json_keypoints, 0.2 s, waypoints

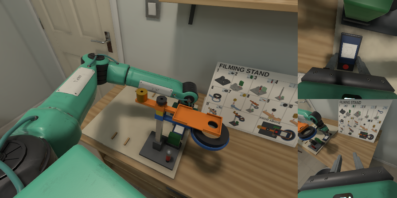R 442 -292 273, 56 56 -62, 70 -71 -1, 36. L 571 161 24, -1 0 -100, -16 99 0, 58. Base. Head 34 42. Camera 123 46 599, 61 42 -68, 56 -83 0
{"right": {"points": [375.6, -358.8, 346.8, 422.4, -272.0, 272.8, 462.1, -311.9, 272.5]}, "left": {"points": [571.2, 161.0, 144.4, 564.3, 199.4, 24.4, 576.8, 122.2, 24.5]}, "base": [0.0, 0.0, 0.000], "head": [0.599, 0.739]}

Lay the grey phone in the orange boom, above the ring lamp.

{"right": {"points": [375.6, -358.9, 346.8, 422.4, -272.2, 272.8, 462.1, -312.1, 272.5]}, "left": {"points": [571.8, 161.2, 146.7, 565.5, 194.8, 26.7, 576.4, 127.3, 26.7]}, "base": [0.1, -0.1, 0.000]}
